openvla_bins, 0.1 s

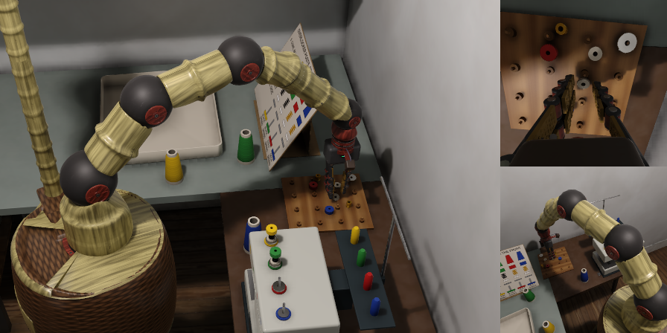R 252 63 2076, -1 73 68, 98 -13 16, 28. Base. Camera 1521, 0 -73 -69

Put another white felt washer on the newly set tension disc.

128 131 131 128 128 128 54 128 128 128
